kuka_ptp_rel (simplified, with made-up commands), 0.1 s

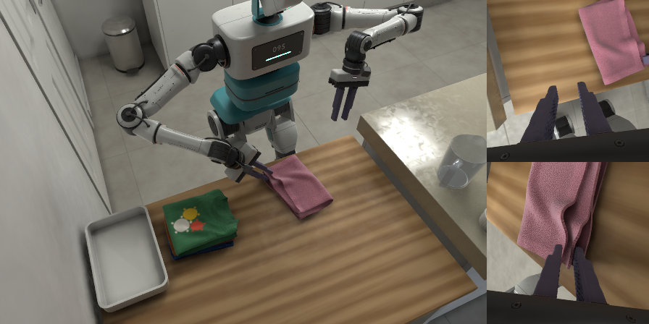R joints 37 72 -56 120 -82 53 27, 369 -168 834, 8 64 -76, 15 -77 -62, 19. L joints 99 53 -83 132 -87 80 72, 377 120 992, 22 -26 -94, -18 -96 22, 31. Torso joints 337. Base. Camera 1084 -624 1952, -56 28 -78, 48 88 -2

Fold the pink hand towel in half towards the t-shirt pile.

R: PTP_REL {A1 -0.11, A2 0.44, A3 0.22, A4 -0.31, A5 0.77, A6 0.10, A7 -0.85}
L: GRIP(31.0)
